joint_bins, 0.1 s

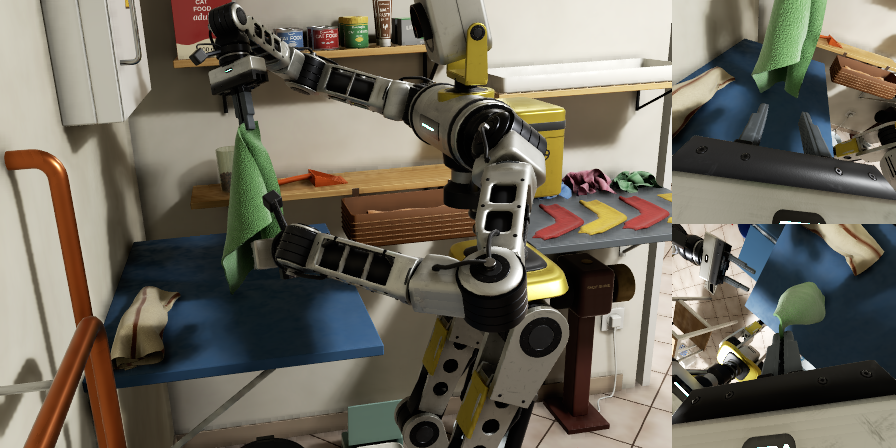R joints 106 37 -74 85 118 -102 10, 443 -122 363, -8 35 -93, 74 -61 -29, 3. L joints 40 57 -49 111 120 -47 -61, 415 86 168, 10 -93 -36, -99 -11 0, 44. Torso joints 440. Base. Camera 483 1213 588, -14 -94 -31, -98 17 -5

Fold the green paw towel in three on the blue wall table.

128 129 128 130 127 130 135 10 127 130 127 134 122 138 135 89 128 128 128 128
